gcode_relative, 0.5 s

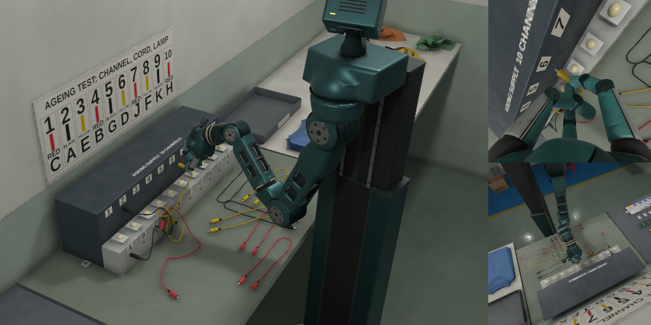R 97 -503 951, 11 -47 -88, -21 85 -48, 14, tips 0 30 105, 8 4 150, -6 4 150. Base. Camera 1235 698 2009, -64 -55 -53, -66 75 3

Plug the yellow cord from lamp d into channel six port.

G91 G1 X-0.2 Y-1.2 Z0.1 A0.0 B0.0 C0.0 S0.3
